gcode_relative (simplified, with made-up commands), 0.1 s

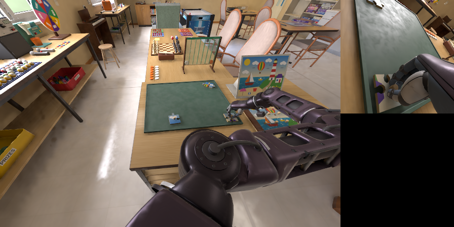R -1 -603 29, 0 0 -100, 99 -15 0, 6, tips 13 29 104, 20 46 105, 5 48 105, -9 34 52, -18 33 47. Base. Head -60 48. Camera 87 -72 510, 34 -58 -74, -87 -50 0

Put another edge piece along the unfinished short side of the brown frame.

G91 G1 X-0.1 Y-0.6 Z6.3 A0.0 B0.0 C0.0 S0.0
